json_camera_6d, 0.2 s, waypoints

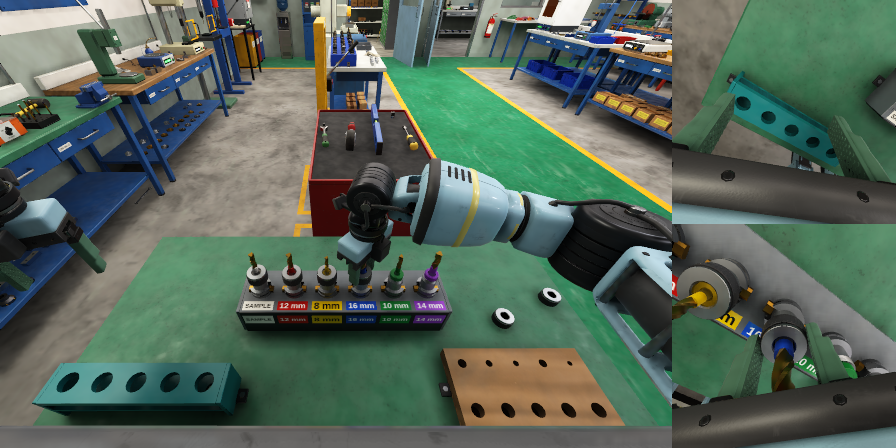R 55 101 560, -1 74 67, 67 -50 56, 42. L -439 78 420, -1 74 68, 94 -23 26, 90. Base. Head 0 42. Camera 600, 0 -74 -67
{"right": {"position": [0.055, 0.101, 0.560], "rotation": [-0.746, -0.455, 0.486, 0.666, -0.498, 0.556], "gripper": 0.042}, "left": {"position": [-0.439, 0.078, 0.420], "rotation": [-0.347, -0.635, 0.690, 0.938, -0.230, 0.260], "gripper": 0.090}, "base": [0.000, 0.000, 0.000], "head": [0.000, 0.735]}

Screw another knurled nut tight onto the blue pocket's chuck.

{"right": {"position": [0.055, 0.102, 0.561], "rotation": [-0.346, -0.632, 0.693, 0.938, -0.227, 0.262], "gripper": 0.033}, "left": {"position": [-0.439, 0.078, 0.421], "rotation": [-0.347, -0.635, 0.691, 0.938, -0.229, 0.260], "gripper": 0.090}, "base": [0.000, 0.000, 0.000], "head": [0.001, 0.735]}
